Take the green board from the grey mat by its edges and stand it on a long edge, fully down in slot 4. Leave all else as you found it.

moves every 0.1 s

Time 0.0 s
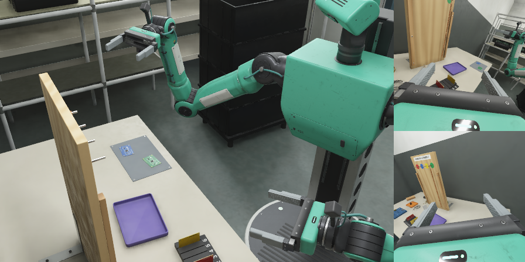C535 R442634549448507415414494551110e492717615 L535670414411507546545491589110e651724418

R502499500 L501499500
R502496500 L501497500
R502490500e500491500 L502490500e499491500
R501481501e500483500 L502482501e500483501
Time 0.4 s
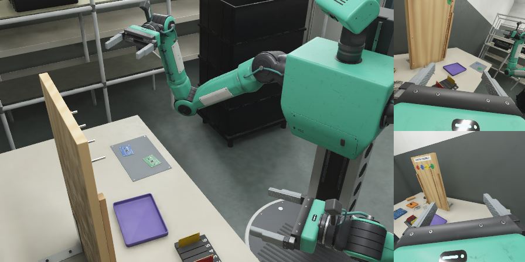C535 R442631548448507415414495551110e492716615 L535667414411508546545491589110e651722418

R502475501e499477500 L502475501e499477500
R502473500e498475501 L502474500e498476498
R502474500e498476501 L501475500e498477498
R501477500e499478500 L501477500e499479500
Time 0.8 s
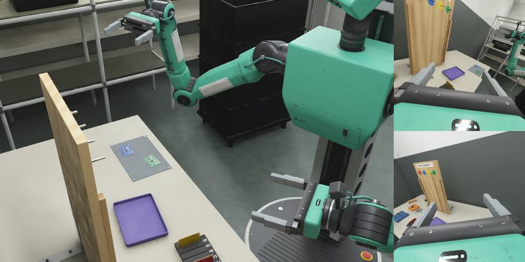C535 R442620549448507415414494551110e491705615 L535657414411508546545491589110e651712417

R501479500e500481500 L501479500e499480501
R502481500e502482499 L502481500e500481501
R502486500e504487498 L502486500e501484503
hold
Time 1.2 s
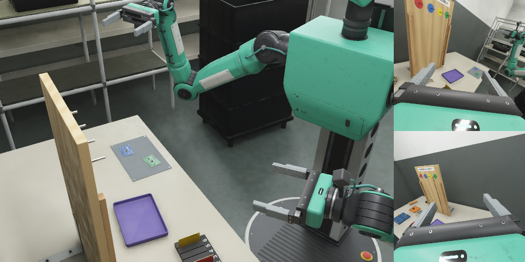C535 R442614548448507415414494551110e492698615 L535650414411508546545491589110e651704418

hold
hold
hold
hold
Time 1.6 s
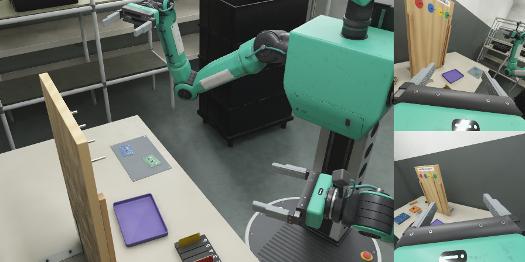C535 R442614548448507415414494551110e492697615 L535650414411508546545491589110e651704418

R497509495503502498500
R493522488507505495500
R493536484509506493500
R496546484510507493500
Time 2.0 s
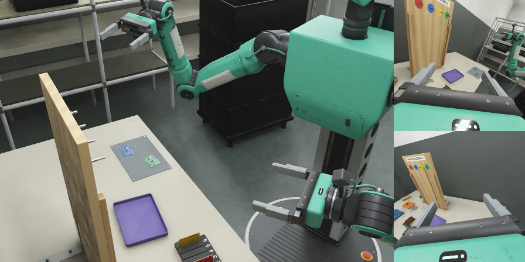C535 R438626543444520420418496557110e494698617 L535650414411508546545491589110e651704418

R500551486509507493500
R504552487508506493496
R507553488508505493500
R509553490507505493491
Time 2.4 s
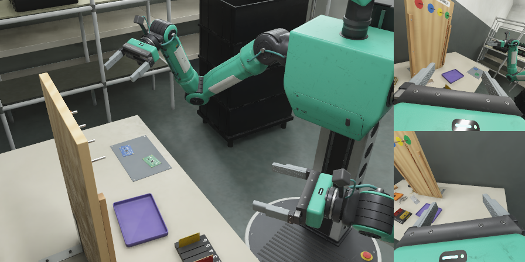C535 R440649538440536428423497563098e502706618 L535650414411508546545491589110e651704418

R512554491507505493500
R514552491507505494490e524521499
R516551492506505494500
R517552493506505493491
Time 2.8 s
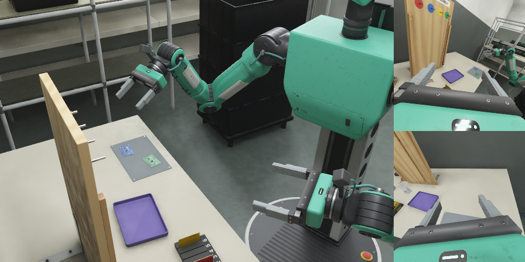C535 R445673534439548437428498569079e513715618 L535650414411508546545491589110e651704418

R519551494506505493500
R522549494506505493496 L501499501
R525548495506506493500
R527546496506506492500
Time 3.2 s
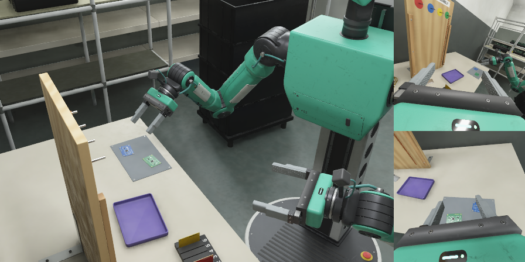C535 R455695531439559447434499575075e525722619 L535650414411508546545491589110e651704418

R528541497506505492500
R528535498506505493500
R526526499505505494500
R522518500504504495500
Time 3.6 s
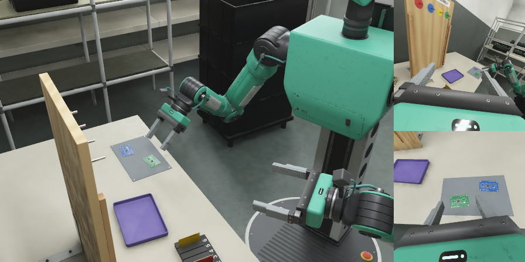C535 R466709530442569456439499580075e534726618 L535650414411508546545491589110e651704418

R513509500502502497500
hold
hold
hold
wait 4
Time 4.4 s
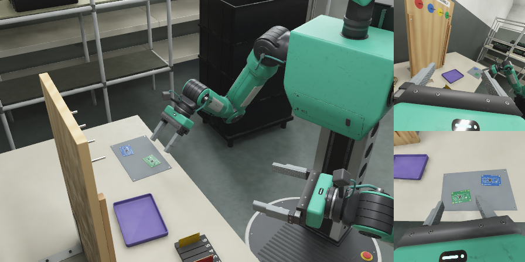C535 R468710530443571458440500580075e536727618 L535650414411508546545491589110e651704418

R496504498
R491510495
R490515494
R491517494500499499500
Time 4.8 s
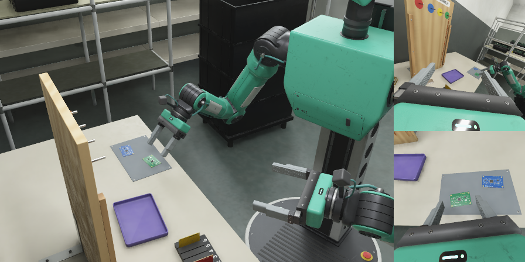C535 R464714528443571458440500580075e536728617 L535650414411508546545491589110e651704418

R495516496
R498512499
R500506501
R500501501
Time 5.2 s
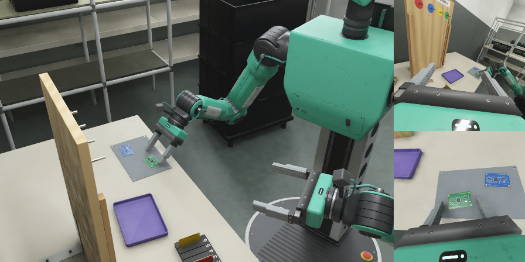C535 R463720527444571457439500580075e538728617 L535650414411508546545491589110e651704418

hold
hold
R501502500499501501500
R501504500
R501504500
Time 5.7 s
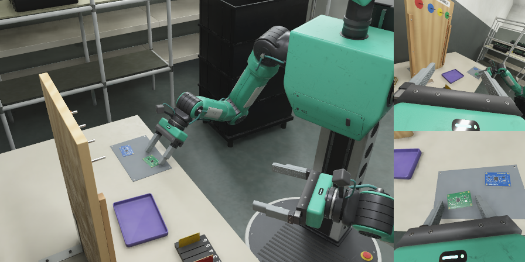C535 R463721527443570457440500580075e539728617 L535650414411508546545491589110e651704418

hold
hold
R500501500500500500460
R500501500500500499460
